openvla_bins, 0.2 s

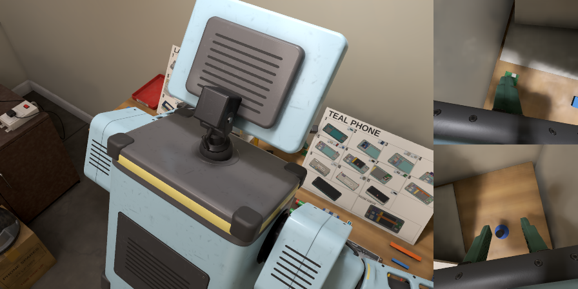R 748 289 1090, 27 34 90, 81 43 -40, 50. L 333 4 1366, 53 44 72, -46 87 -19, 0. Base. Camera 1075, -1 -67 -75

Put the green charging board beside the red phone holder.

128 128 128 128 128 128 116 128 129 129 128 128 128 0 128 128 128
